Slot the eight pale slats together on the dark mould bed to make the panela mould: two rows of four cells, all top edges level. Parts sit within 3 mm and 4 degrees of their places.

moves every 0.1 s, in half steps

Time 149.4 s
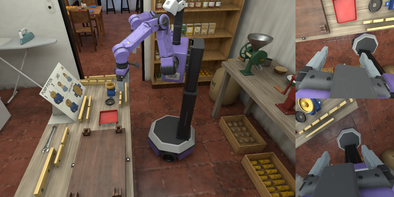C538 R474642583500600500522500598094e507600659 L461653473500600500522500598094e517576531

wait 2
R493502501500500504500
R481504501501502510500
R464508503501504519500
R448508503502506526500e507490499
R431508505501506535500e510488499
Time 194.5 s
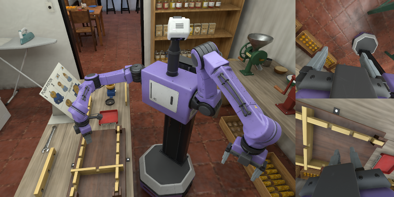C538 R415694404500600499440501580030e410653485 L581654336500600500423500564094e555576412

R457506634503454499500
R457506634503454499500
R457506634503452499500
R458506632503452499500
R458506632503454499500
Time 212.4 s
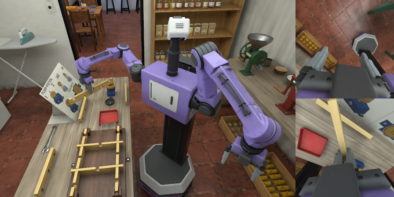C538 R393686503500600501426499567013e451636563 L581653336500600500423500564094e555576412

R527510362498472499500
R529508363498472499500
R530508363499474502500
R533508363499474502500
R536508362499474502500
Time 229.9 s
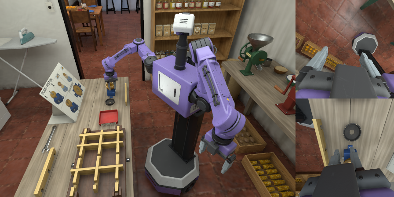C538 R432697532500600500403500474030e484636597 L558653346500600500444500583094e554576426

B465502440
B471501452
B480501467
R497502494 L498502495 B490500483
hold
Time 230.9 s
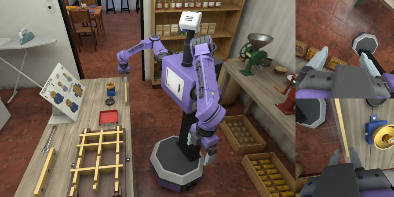C538 R451697556500600500401500489030e512636613 L549653353500600500457500590094e556576433

hold
R498522499
R498542499
R498564499
R498574499
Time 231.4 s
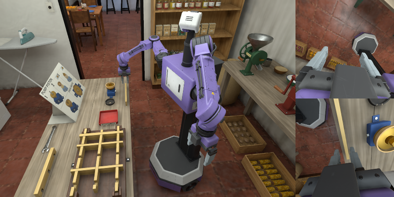C538 R450703556500600500401500489030e511637613 L549653353500600500457500590094e556576433

R498576499
R498574499
R498564499
R500554500
R500534500
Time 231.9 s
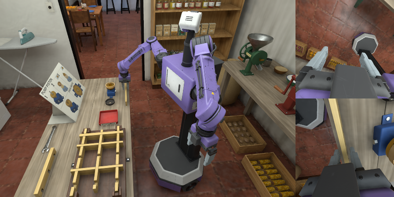C538 R450718556500600500401501489030e507639612 L548653353500600500457500590094e556576433

R500516500
hold
R500500500500500500470
hold
hold
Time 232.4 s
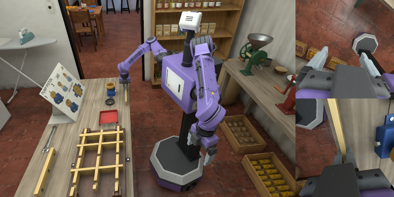C538 R450720556500600500401500489011e506639612 L548653353500600500457500590094e556576433

hold
R500496500
R500478500
R500454500
R500422500
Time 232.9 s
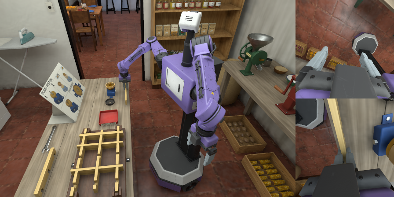C538 R450716556500600500401500489011e507639612 L548653353500600500457500590094e556576433

R501400498
R501398498
R500412500
R500444500e506490501
hold
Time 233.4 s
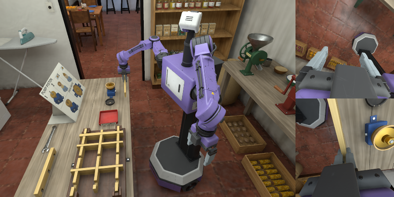C538 R450698556500600500401500489011e511637613 L548653353500600500457500590094e556576433

hold
R500498500
hold
R500498496499498502500
R500496479499490502500
R498492455500480500500
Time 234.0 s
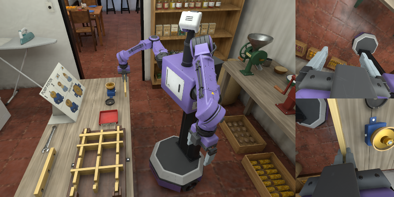C538 R450697554500600500401500486011e511637613 L548653353500600500457500590094e556576433

R494488425500466500500
R489486405500456500500
R483486390498448499500
R476486383498444499500
R470488382497442501500
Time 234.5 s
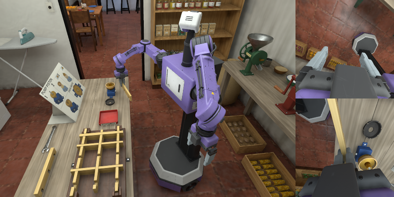C538 R447695533501600500411501454011e492643607 L548653353500600500457500590094e556576433

R463492381499440502500
R457494384499438502500
R451496386499438502500e406542406
R448498396497442501500
R450502408497448501500
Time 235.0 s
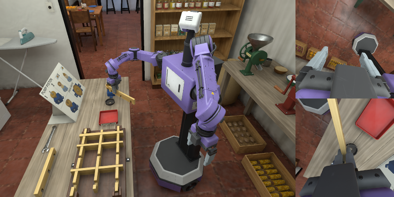C538 R438694512500600500437500422011e469652588 L548653353500600500457500590094e556576433

R456502427499464502500
R466502447499480502500
R478500469499492502500
hold
hold
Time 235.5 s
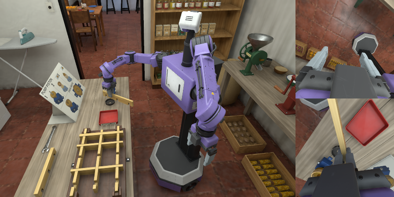C538 R431694500500600500451500413011e462654577 L548653353500600500457500590094e556576433

hold
B500500501
B504500507
B511500519
R499502497 B519501534
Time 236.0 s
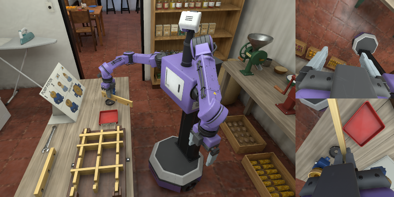C538 R429694496499600499454499411011e459654575 L551653352500600500455500589094e556576432

L498502495 B526501548
R498502492 B533502559
L502502497 B538502568
B542503575
L503502499 B544503579
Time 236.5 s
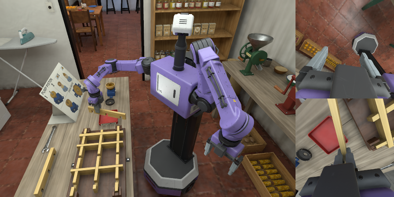C538 R416694454500600499475499403011e431654541 L568653342500600500436500577094e555576422

B546504582
B545504580
B544503576
B540503568
B535502561
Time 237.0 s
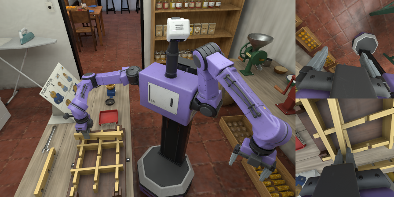C538 R414694403500600500502500400011e404654490 L590654335500600500418500557094e556575409

L501498503 B529502551
L501498503 B522501538
R500498504 B514501525
L499498502
R498498508 L498498503
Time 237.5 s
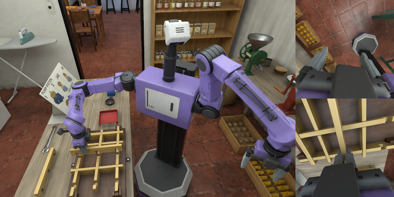C538 R417694384500600500511500401011e397654465 L598654334500600500412500548094e558576404

hold
hold
R501500498
hold
hold
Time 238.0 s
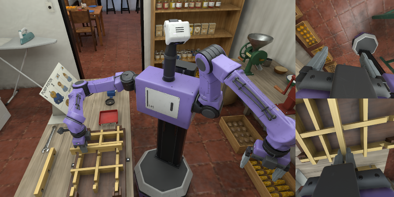C538 R416694385500600500511500401011e397654466 L598654334500600500413500549094e558576404

hold
R502518501
R503540499
R503558499502500501500
R501560498
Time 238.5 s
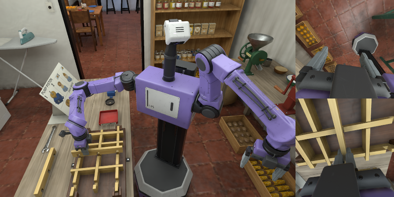C538 R417701385499600500511500401011e398656466 L598653334500600500413500548094e558576404

R500550500
R500540500
R500530500e503516504
R502530501e503518502
R502530501e503518502
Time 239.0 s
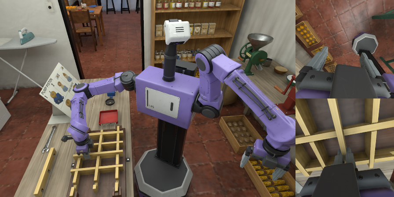C538 R417709385499600500511500401011e398660467 L598653334500600500413500548094e558576404

R502532501
R500522500
hold
hold
hold
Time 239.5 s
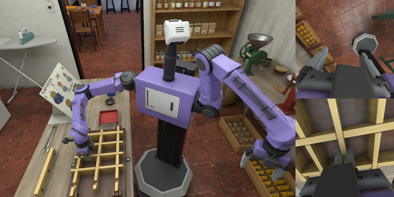C538 R417713385499600500511500401011e399661467 L598653334500600500413500548094e558576404

R500500500500500500519
hold
hold
hold
R500488500
R500466500
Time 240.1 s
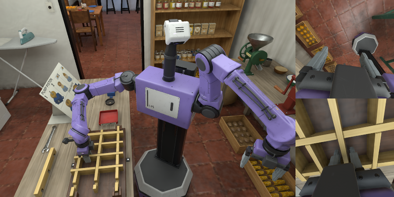C538 R417713385499600500511500401030e399661467 L598653334500600500413500548094e558576404

R497442501500508500500
R495424502500522500500
R479420500500538500500e495466497
R458426502500552500500e496468500
R433446501500560500506
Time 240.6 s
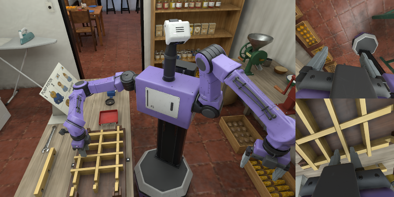C538 R415700385499600500497500400030e397655467 L598653334500600500413500548094e558576404

R414468502500564500500
R405488502500566500500
R402500503500566500500
R401506502500566500500
R401508502500566500500e500502496
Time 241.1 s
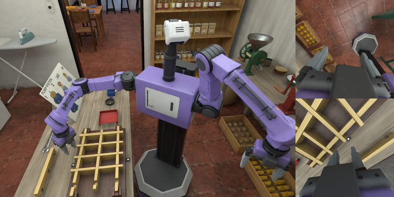C538 R395694386500600500447500415036e397651469 L598653334500600500413500548094e558576404

R401508502500566500500
R402508503500566500500
R403510501499566502500
R403514501499566502500
R409524499499566502500
